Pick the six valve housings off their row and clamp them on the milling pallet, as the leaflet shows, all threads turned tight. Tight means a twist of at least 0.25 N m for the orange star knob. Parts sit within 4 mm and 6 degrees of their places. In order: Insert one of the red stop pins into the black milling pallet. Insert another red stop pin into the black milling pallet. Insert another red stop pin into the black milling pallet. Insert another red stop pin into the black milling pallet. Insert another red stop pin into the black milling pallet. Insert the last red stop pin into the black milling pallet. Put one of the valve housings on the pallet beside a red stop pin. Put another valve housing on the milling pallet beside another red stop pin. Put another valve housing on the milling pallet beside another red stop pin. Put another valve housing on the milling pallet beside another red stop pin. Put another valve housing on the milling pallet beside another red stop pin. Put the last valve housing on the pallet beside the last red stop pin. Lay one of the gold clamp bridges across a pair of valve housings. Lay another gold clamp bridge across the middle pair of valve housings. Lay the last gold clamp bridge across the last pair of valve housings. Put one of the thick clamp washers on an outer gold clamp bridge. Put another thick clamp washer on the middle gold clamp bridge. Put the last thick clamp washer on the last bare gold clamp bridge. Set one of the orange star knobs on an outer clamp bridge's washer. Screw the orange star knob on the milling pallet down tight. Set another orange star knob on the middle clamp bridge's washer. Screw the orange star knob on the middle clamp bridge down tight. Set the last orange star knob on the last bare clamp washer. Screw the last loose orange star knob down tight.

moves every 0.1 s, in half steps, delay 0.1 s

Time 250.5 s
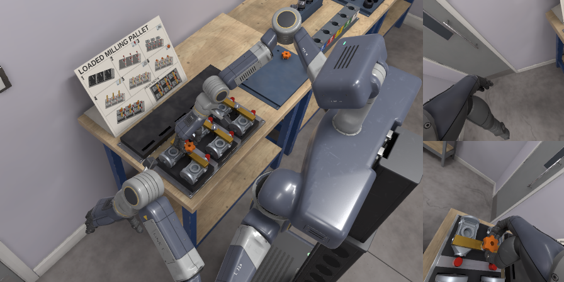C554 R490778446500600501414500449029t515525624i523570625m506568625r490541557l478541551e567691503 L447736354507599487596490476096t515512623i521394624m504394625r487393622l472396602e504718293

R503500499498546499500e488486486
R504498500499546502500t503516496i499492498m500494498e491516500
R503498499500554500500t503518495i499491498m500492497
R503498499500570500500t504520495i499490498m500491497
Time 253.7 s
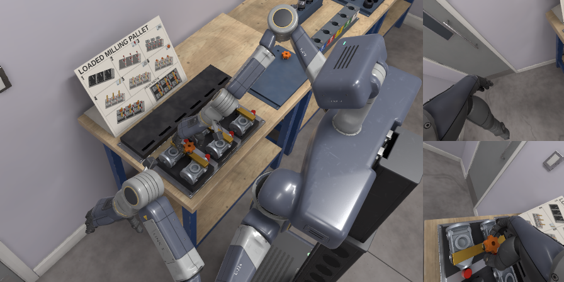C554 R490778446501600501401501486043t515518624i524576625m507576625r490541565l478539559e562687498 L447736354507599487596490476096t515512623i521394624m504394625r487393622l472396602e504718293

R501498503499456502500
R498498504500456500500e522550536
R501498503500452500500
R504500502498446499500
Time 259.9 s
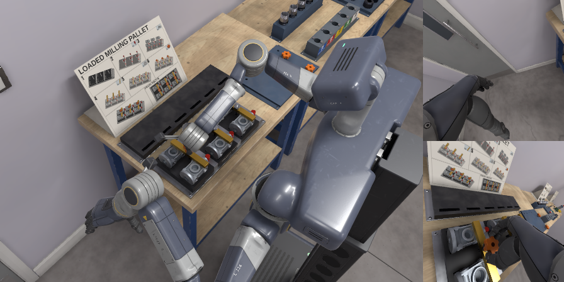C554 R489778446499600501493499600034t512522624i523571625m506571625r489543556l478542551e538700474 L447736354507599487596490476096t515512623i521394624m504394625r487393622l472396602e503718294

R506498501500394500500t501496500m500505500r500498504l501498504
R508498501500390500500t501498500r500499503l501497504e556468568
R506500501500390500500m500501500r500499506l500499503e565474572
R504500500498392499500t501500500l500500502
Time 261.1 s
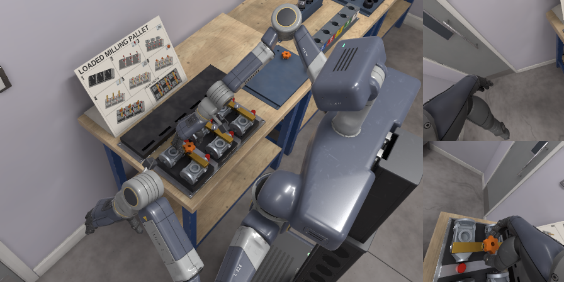C554 R490778446500600501409500459043t514518624i523575625m506576626r490540566l478540559e566688501 L447736354507599487596490476096t515512623i521394624m504394625r487393622l472396602e503719294

R503498503500446500500
R503498499500444500500
R503500499500440500500
R503500499500426500500e477568488
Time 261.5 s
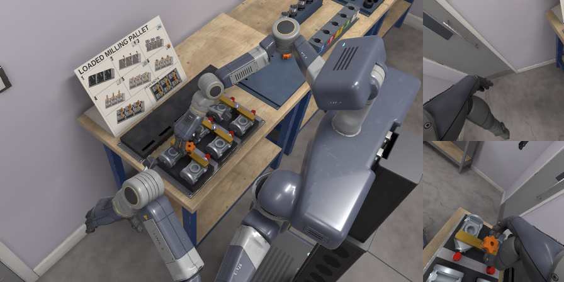C554 R490778446500600500432501426043t515518624i523575625m506576626r490540566l479539560e569706507 L447736354507599487596490475096t515512623i521394624m504394625r487393622l472396602e503719294

R503498499500414500500
R503500499500404500500e440534457
R504502502500394500500
R502496501500390500500e412506421
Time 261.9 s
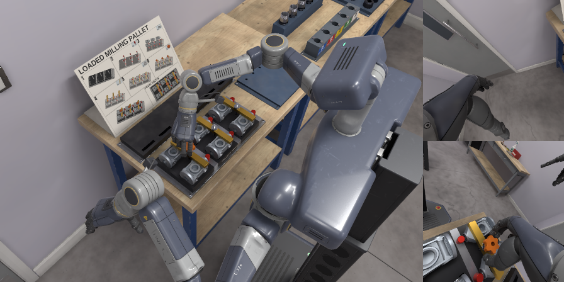C554 R490778446500600500493500400043t515518624i523575625m506576626r490540566l479539560e561718502 L447736354507599487596490476096t515512623i521394624m504394625r487393622l472396602e504719293

R503498499502390501500
R502498501502388501500e418488393
R504498502502388501500
R504496502502418501500
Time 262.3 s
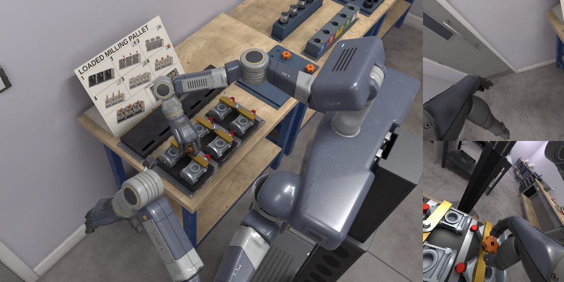C554 R490778446500600499569499428043t515518624i523575625m506576626r490540566l479539560e543719484 L447736354507599487596490476096t515512623i521394624m504394625r487393622l472396602e503719294

R504496502504464500500
hold
hold
hold
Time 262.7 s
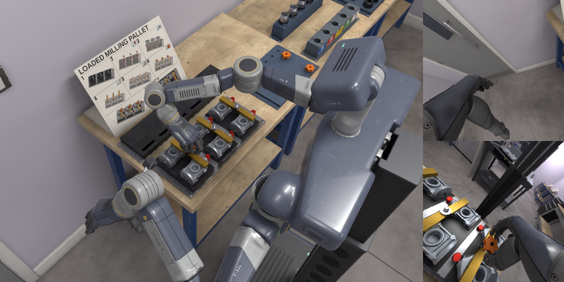C554 R490778446500600500585500448043t515518624i523575625m506576626r490540566l479539560e537717474 L447736354507599487596490476096t515512623i521394624m504394625r487393622l472396602e503718294

R503500499500500500500
Rt500505500i500495500m500495500
hold
Rt500505500i500495500m500494500
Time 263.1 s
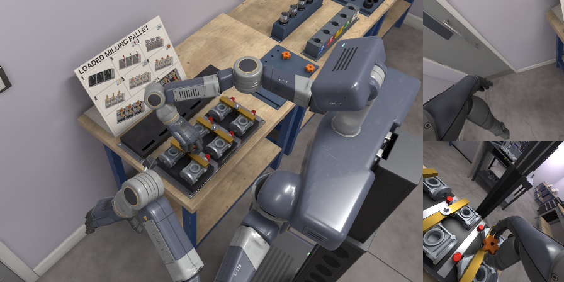C554 R490778446501600500585500448038t515520624i523573625m506573626r490540566l479539560e537717473 L447736354507599487596490476096t515512623i521394624m504394625r487393622l472396602e503718294

Rt500504500i500495500m500494500
Rt500499500i500495500m500494500
Rt501504499i500498499m500498499
R502500501501510503500t502513497i500495498m500495497r500501498l500501498
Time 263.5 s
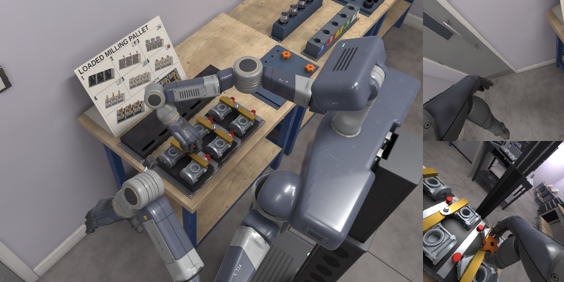C554 R490778446501600500586500448032t514521624i524569626m506568626r490540566l479539560e537717473 L447736354507599487596490476096t515512623i521394624m504394625r487393622l472396602e503718294

R501500503501550503500t502521494i499491497m499492496r500500497l501500497e520500544
R503500503500590500500t502521494i499490497m499490496l501500497
R504498502498608499500t502520495i498489498r500500497l501501497e569514597
R504498502499612502500r500500497l501500498e580510598
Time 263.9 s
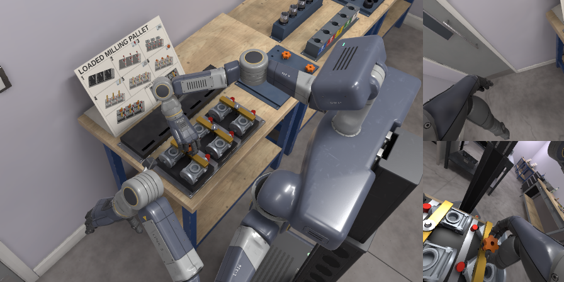C554 R489778446500600501554501416029t514525624i524569625m506568625r490540563l479539557e543718483 L447736354507599487596490476096t515512623i521394624m504394625r487393622l472396602e503718294

R504498502499612502500r500500497l500500498e586502589
R504498502499610502500r500501497l500500498e583492575
R504498502499608502500e575474559
R503498499499604502500i499489497r500501497l500501498e559440541 Le501494498
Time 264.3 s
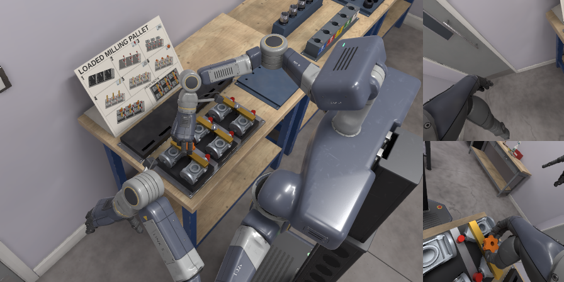C554 R490778446501600501474501403029t514525624i523569626m506568625r490541559l479540554e560718502 L447736354507599487596490476096t515512623i521394624m504394625r487393622l472396602e503719293

R503498499499586502500e531420518
R504498500499568502500
R502500501499558502500r500501499l500501499
R502500501499556502500e484402467
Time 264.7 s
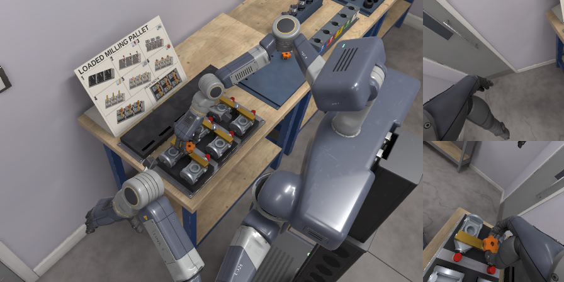C554 R490778446500600501423501436029t514524624i524569625m506568625r490541557l478541552e568703507 L447736354507599487596490476096t515512623i521394624m504394625r487393622l472396602e504718293

R504498500500552500500
R504498500500546500500m500491497r500501499e478436460
R504500500500546500500e487484484
R504500500500546500500e489514500
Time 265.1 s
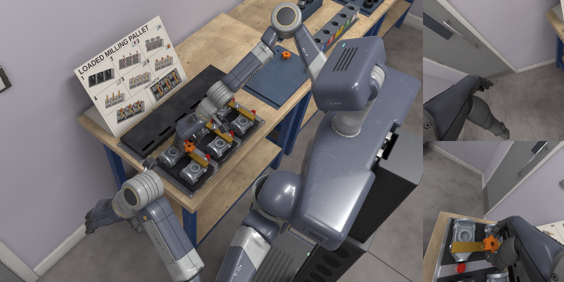C554 R490778446500600501405501467029t514524624i524569625m506568625r490542556l478542551e565685499 L447736354507599487596490476096t515512623i521394624m504394625r487393622l472396602e504718293

R503500499500552500500 Le497504503
R502498501500568500500
R502498501499584502500e459518474
R503498499499596502500
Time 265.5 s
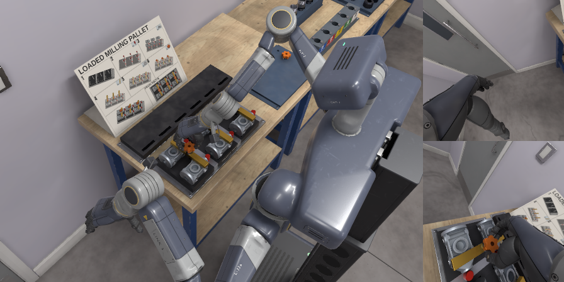C554 R490778446501600500401501512029t514524624i524569625m506568625r490543556l478542551e561688497 L447736354507599487596490475096t515512623i521394624m504394625r487393622l472396602e503718293

R500498500500604500500e433518438
R500498500500610500500
R502498501500612500500t505521494e436528427
R502498501500612500500
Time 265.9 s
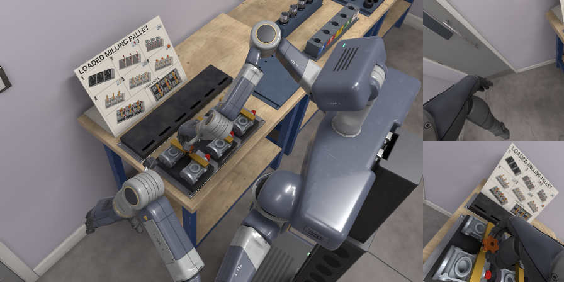C554 R490778446500600500438500579029t513524624i524568625m506568625r490543556l478542551e548692486 L447736354507599487596490475096t515512623i521394624m504394625r487393622l472396602e503718294

R502498501500610500500e452540434
R502498501501578498500
R502498501501534498500
hold
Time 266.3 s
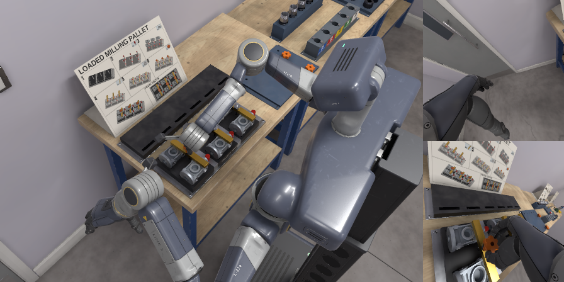C554 R490778446500600500499500600029t514524624i524568625m506568625r490543556l478542551e538699474 L447736354507599487596490476096t515512623i521394624m504394625r487393622l472396602e503718294

R502498501
Rt504519495m500492497
Rt502509498i499496499m500496499
Rt500499500i500501500m500501500
Rt500498500i500502500m500502500
Rt500497500i500503500m500503500
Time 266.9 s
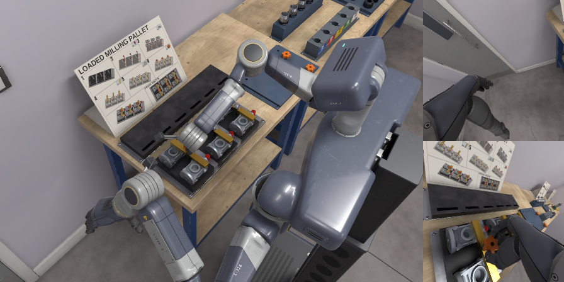C554 R490778446500600500500500600032t514522624i524570625m506569625r490543556l478542551e538700473 L447736354507599487596490476096t515512623i521394624m504394625r487393622l472396602e503718294

R502500501500468500500t500497500i500504500m500504500
R502500501500422500500t501496500i500505500m500505500r500498502l500499502e526470540
R504498502500396500500t501497500r500498506l500499503
R506498501500390500500r500500505l501497504e552464566
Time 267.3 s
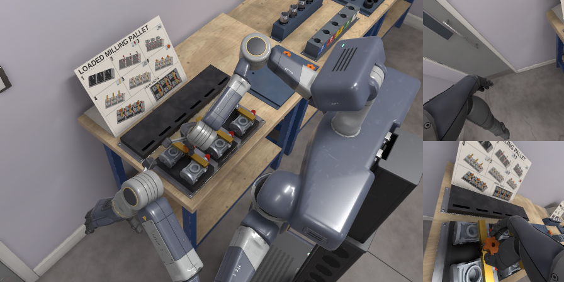C554 R489778446500600501463500593041t514519624i524575625m506574625r490541557l478541552e541697477 L447736354507599487596490476096t515512623i521394624m504394625r487393622l472396602e503718294

R504500500498390499500m500501500r500500503l501499505e561468570
R504500500498390499500r500500502
R504498500499396502500r500500502l500501503e568484564
R503498499499406502500r500500502l500500502
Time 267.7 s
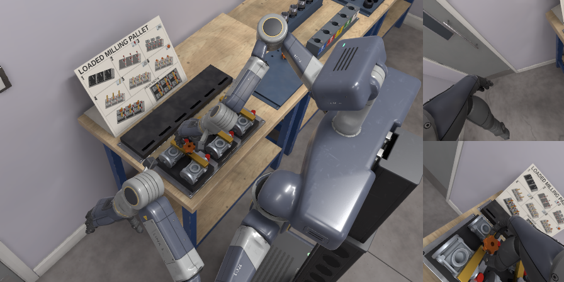C554 R490778446501600501407501536043t515518624i524576625m506576625r490541562l479539558e553691492 L447736354507599487596490475096t515512623i521394624m504394625r487393622l472396602e503718294

R503500499498416499500r500500502e545480528
R502500501498432499500r500500502e527472507
R501496503497446501500
R499496502497454501500r500499501e517514521
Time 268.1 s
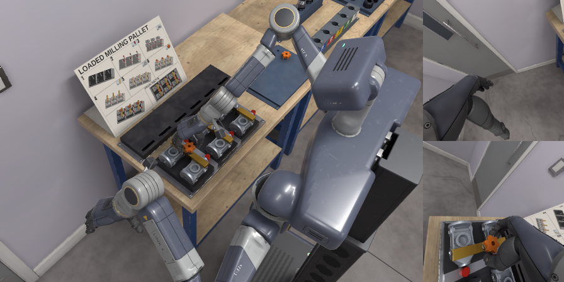C554 R490778446501600501402501478043t515517624i524576625m506576625r490541565l478539559e563686498 L447736354507599487596490476096t515512623i521394624m504394625r487393622l472396602e503719294

R501498503499456502500r500499501e521554537
R502500501500452500500
R504500502500446500500
R503498499500442500500
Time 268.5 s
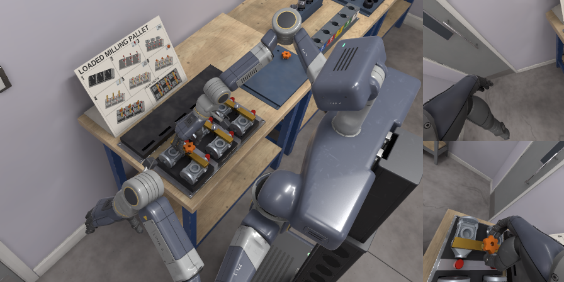C554 R490778446501600501416501446043t515517624i524576625m506576625r490540566l479539559e567694504 L447736354507599487596490476096t515512623i521394624m504394625r487393622l472396602e503718294

R503498499500442500500e499576508
R503500499500434500500
R503498499499418502500e469562482
R502498501499408502500
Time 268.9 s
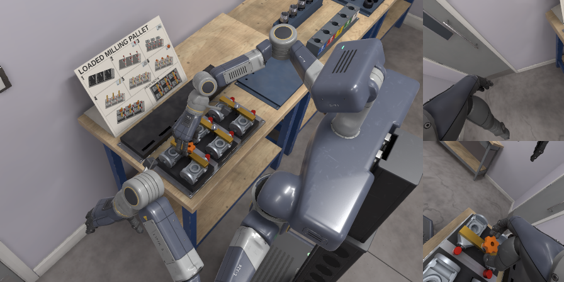C554 R490778446501600500451501413043t515517624i524576625m506576625r490540566l479539559e568712507 L447736354507599487596490475096t515512623i521394624m504394625r487393622l472396602e503719294

R504502502500398500500e428530445
R504502500503392499500
R502498501502390501500e410498411
R502500501502388501500
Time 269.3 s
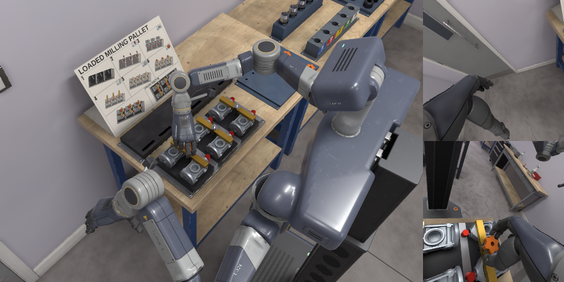C554 R490778446500600500525500403043t515517624i524576625m506576625r490540566l479539559e554719496 L447736354507599487596490476096t515512623i521394624m504394625r487393622l472396602e503719294

R502498501502388501500
R504498500503402499500e440486398
R504496502503444499500
hold
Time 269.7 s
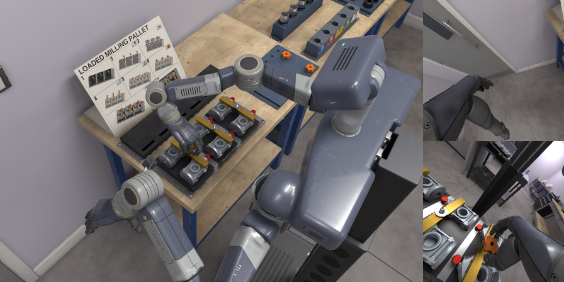C554 R490778446500600499584499446043t515517624i524576625m506576625r490540566l479539559e538717476 L447736354507599487596490476096t515512623i521394624m504394625r487393622l472396602e504718293

hold
hold
hold
R503500499502500501500t500501500i500498500m500498500
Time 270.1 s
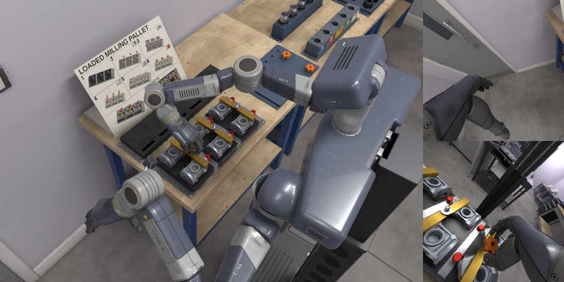C554 R490778446500600499586499448043t515517624i524576625m506576625r490540566l479539559e537717473 L447736354507599487596490475096t515512623i521394624m504394625r487393622l472396602e503718293

Rt500505500i500495500m500495500
hold
Rt500504500i500495500m500495500
Rt500503500i500495500m500495500
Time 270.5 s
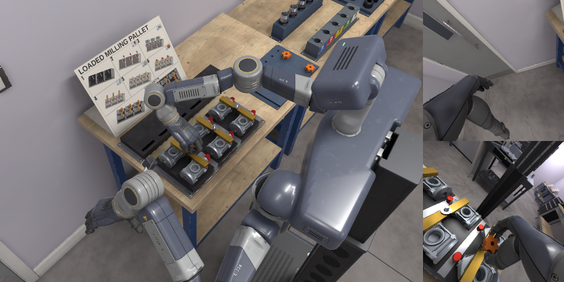C554 R490778446500600500586500448035t515522624i524571625m506571625r490540566l479539559e537717473 L447736354507599487596490476096t515512623i521394624m504394625r487393622l472396602e504718293

R504498502500508500500t500503500i500498500m500495500
R504498502499546502500t500502500m500498500
R504500502501586503500t501511498i499495499m500495498r500500498l500500499e545512583
R503500503500606500500t502519495i499491497m500491496r500500497l501500497e566506598
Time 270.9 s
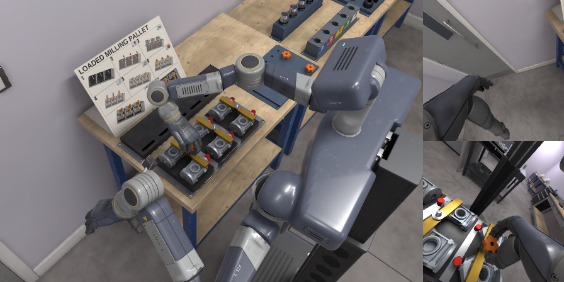C554 R490778446500600501571501430032t514522624i524570626m506569626r490540566l479539559e539717477 L447736354507599487596490476096t515512623i521394624m504394625r487393622l472396602e504718293

R504498502497612501500t503520495i498489497m500490496
R504498502499612502500t503520494i498488497m500488496r500500497l501501497
R502498501499612502500r500500497e585490576
R502498501499610502500l500500498
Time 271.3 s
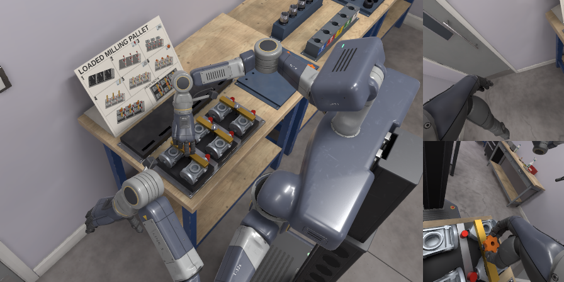C554 R490778446500600501497501400029t514525624i524569625m506568625r491540562l479540556e555719498 L447736354507599487596490475096t515512623i521394624m504394625r487393622l472396602e503719294

R502496501499606502500r500500497l500500498e561442541 Le500500500
R504498502497588501500e533420519
R504498502497570501500m499489496r499501497l500501498
R503498499499560502500
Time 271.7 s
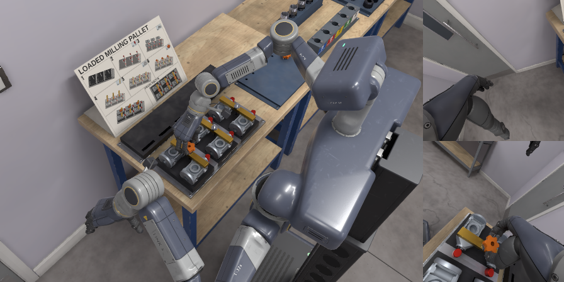C554 R490778446501600500432501426029t515525624i524569625m506568625r491540559l479540553e568707507 L447736354507599487596490476096t515512623i521394624m504394625r487393622l472396602e503719293

R503498499501556503500
R504498502500552500500m500490496r500501499l500501499
R504498502500546500500e475426452
R504498500500544500500e482462471
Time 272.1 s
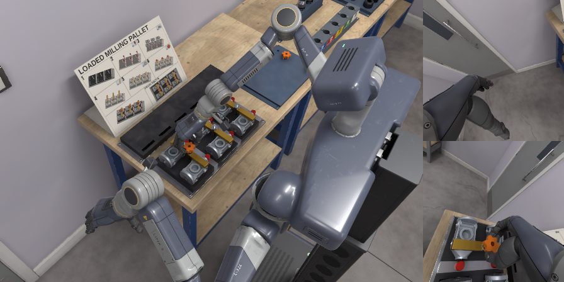C554 R490778446500600501409501459029t515524624i524568625m505567625r490541557l478542552e565687500 L447736354507599487596490476096t515512623i521394624m504394625r487393622l472396602e503719294

R504498500498544499500r500501499l500500499e490502493
R504498500500546500500e493534512
R504498500500564500500e485558515
R502498501499586502500
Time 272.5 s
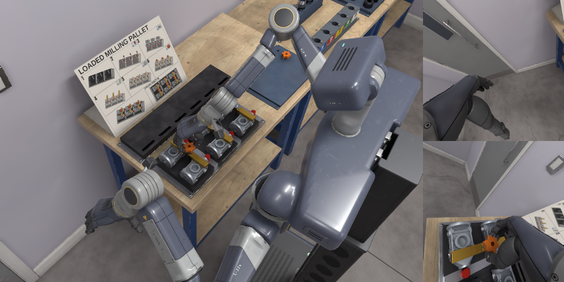C554 R490778446501600501400501492029t514525624i524568625m506568625r490542556l478542551e563686498 L447736354507599487596490476096t515512623i521394624m504394625r487393622l472396602e503718294

R502498501499600502500e442532462
R502498501502606501500
R500498500502610501500e427522427
R502498501500612500500
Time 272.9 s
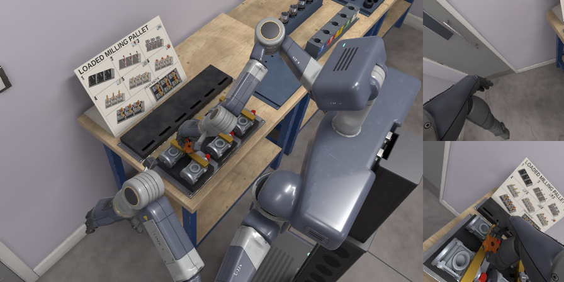C554 R490778446500600500422500562029t514524624i524568625m506567625r490542556l478542551e552694492 L447736354507599487596490476096t515512623i521394624m504394625r487393622l472396602e503718294

R502498501501612498500t504521494r500501500e442524423
R502498501501612498500e450524424
R503496499500584500500
R504496500500538500500
